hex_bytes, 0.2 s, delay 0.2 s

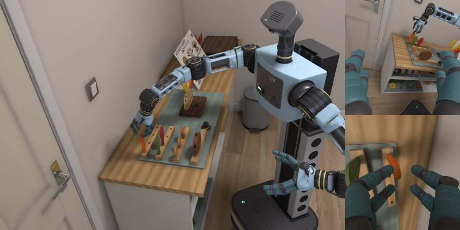R -249 952 1207, -32 94 13, -91 -34 25, 26, tips 19 -21 131, 19 21 131, -19 21 131, -19 -21 131. L 261 804 743, -83 23 50, 41 -35 84, 112, tips 19 66 131, 19 -66 131, -19 -66 131, -19 66 131. Base. Camera 1125, -6 58 81, 100 10 0

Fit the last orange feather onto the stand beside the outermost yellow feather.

80A7BC8D0800800800ED580083C8018007D48008007C47FC80082D800800800800800800800000800800800800800800800800800800800800800800800
